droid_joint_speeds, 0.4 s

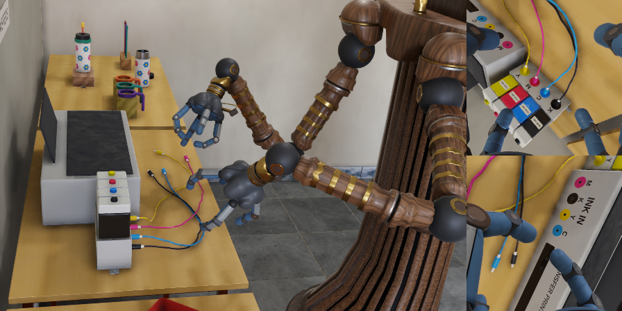R joints 1 21 6 126 27 -111 25, 695 -173 168, 54 39 -74, 84 -34 43, 30, tips 0 -26 163, 146 0 158, 0 24 163, -146 0 157. L joints 68 67 -83 108 89 -63 7, 727 230 166, 35 -61 -71, -78 24 -58, 150, tips 0 88 179, 81 0 179, 0 -81 179, -81 0 179. Torso joints 341. Base. Camera 1213 1594 959, -33 -85 -41, -94 32 9

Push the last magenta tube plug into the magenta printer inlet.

[0.21, 0.05, -0.18, -0.04, 0.02, -0.13, 0.00, 0.92, 0.000, 0.013, -0.011, -0.007, 0.000, 0.006, 0.000, -0.027, -0.018, 0.016, 0.000, 0.014, 0.00, -0.06, -0.03, 0.10, -0.09, 0.06, 0.13, 0.39, 0.000, -0.029, 0.000, -0.035, 0.000, 0.000, 0.000, 0.035, 0.000, 0.037, 0.000, 0.000, 0.004, 0.000, 0.000, 0.000]
